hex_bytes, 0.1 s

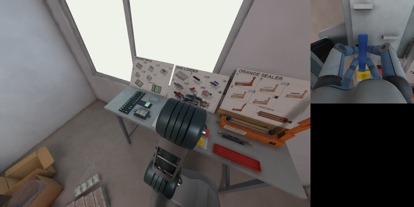R 176 628 350, 0 100 0, 95 0 31, 34, tips 0 -25 158, 28 0 158, 0 27 158, -27 0 157. Base. Camera 1520, 0 71 70, 100 0 0

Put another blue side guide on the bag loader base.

8058077F4800800800E5280080F7FC7EF8007F98007EC7F88138007F8800800800
